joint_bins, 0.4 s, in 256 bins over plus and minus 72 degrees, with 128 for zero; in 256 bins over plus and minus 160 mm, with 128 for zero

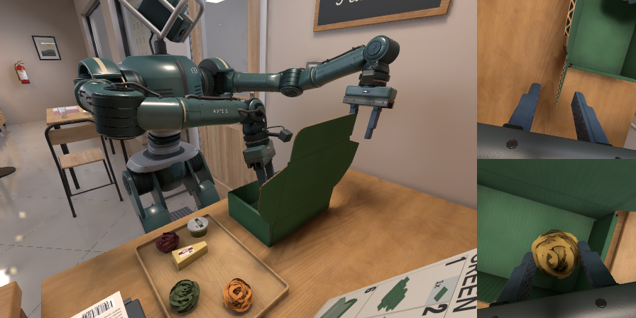R joints 88 12 -97 95 69 -80 64, 481 21 920, 31 2 -95, 35 -93 10, 53. L joints 87 23 -56 43 77 -106 -79, 622 233 1051, -1 -23 -97, -99 13 -2, 41. Torso joints 392. Base. Camera 797 -419 1235, -64 65 -40, 72 69 -2

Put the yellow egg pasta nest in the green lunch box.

127 96 128 89 131 130 116 115 128 128 128 128 128 128 128 94 127 128 128 128
